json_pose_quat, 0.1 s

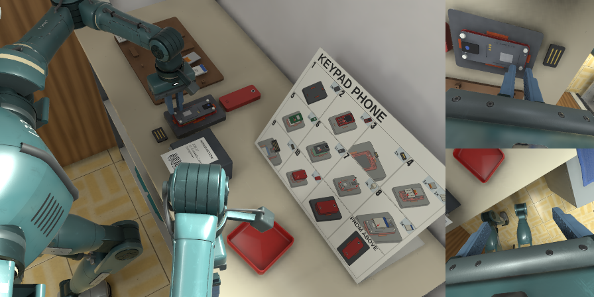R 374 -182 220, 0 0 -100, 0 -100 0, 110. L 382 307 52, 0 1 -100, -96 -29 0, 16. Base. Camera 348 -430 841, 13 58 -80, 98 -21 0
{"right": {"position": [0.374, -0.182, 0.220], "rotation": [0.000, 1.000, 0.000, 0.000], "gripper": 0.110}, "left": {"position": [0.382, 0.307, 0.052], "rotation": [0.001, -0.803, 0.596, 0.003], "gripper": 0.016}, "base": [0.000, 0.000, 0.000]}

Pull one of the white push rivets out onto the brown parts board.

{"left": {"position": [0.381, 0.308, 0.049], "rotation": [0.001, -0.803, 0.596, 0.002]}}
